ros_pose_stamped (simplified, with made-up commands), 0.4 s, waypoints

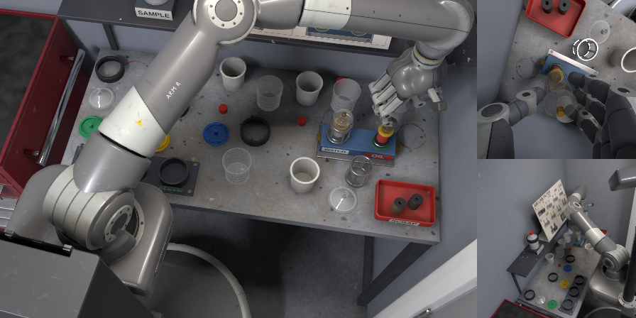R 505 -519 210, -1 3 -100, -46 89 3, 43, tips 0 -31 175, 30 26 177, 0 35 178, -30 25 176. Base. Camera -183 -330 1199, 43 12 -90, 24 -97 -1
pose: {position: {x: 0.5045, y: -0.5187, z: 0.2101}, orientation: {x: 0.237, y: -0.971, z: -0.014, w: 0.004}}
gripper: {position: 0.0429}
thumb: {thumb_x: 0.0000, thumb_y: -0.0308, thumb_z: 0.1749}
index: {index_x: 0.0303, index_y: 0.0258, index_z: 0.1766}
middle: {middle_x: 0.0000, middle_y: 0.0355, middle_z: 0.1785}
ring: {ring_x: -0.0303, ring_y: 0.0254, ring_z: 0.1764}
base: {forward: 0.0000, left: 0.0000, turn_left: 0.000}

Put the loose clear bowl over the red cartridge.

pose: {position: {x: 0.5051, y: -0.5176, z: 0.2039}, orientation: {x: 0.241, y: -0.970, z: -0.009, w: 0.000}}
gripper: {position: 0.0284}
thumb: {thumb_x: 0.0000, thumb_y: -0.0229, thumb_z: 0.1724}
index: {index_x: 0.0303, index_y: 0.0249, index_z: 0.1766}
middle: {middle_x: 0.0000, middle_y: 0.0215, middle_z: 0.1755}
ring: {ring_x: -0.0303, ring_y: 0.0255, ring_z: 0.1765}
base: {forward: 0.0000, left: -0.0001, turn_left: 0.000}
